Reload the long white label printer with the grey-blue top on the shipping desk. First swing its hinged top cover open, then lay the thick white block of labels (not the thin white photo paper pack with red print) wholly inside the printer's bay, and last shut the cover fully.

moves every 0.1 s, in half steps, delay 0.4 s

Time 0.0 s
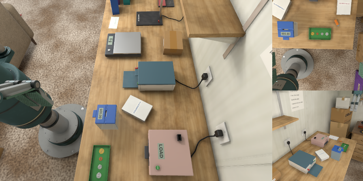C562 R439584263500600500499500400164e309469350

hold
R500506500
R500520500e500518500
R500534500e500536500
R500542500e500544500
R500540500e500542500
R500532500e497538501
R500516500e497520501
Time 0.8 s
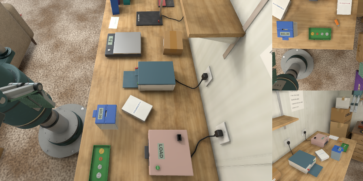C562 R439589263500600500499500400164e309473350

hold
hold
hold
hold
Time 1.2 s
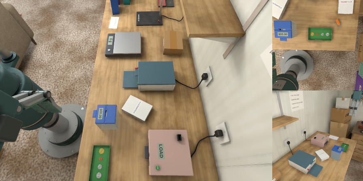C562 R439595263500600500499500400164e309481350

R507508527500500496460
R515518557500500493460
R520526581499500490460
R527530590501500487500
R526530598503498483500
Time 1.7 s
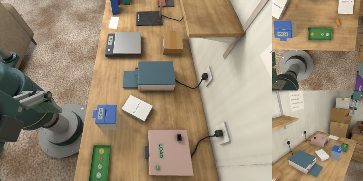C562 R439595264501600500499500400164e308481351

R527530597503498483460
R527530597505500484460
R529532598505500484460
R526530598505498484460
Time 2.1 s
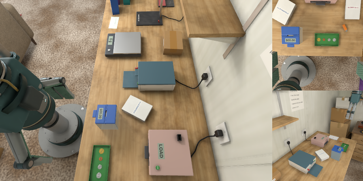C562 R444601282508600498499498400138e299481354

R526530598505498484460
R527532597506498482460
R528532599506498482460
R528530599505498484479
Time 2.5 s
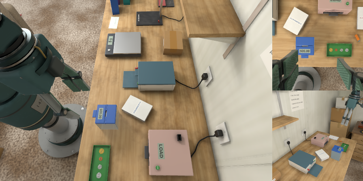C562 R450608304518598497499498400064e292482355

R527532597505498484500
R526536594506498485500
R526540594506498485500
R527546592504498486500
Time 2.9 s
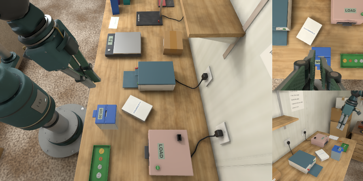C562 R456615326529596497499498400000e288483351

R524550590505498487500
R525554589505498487500
R523560583504498489500
R522568578504496489500
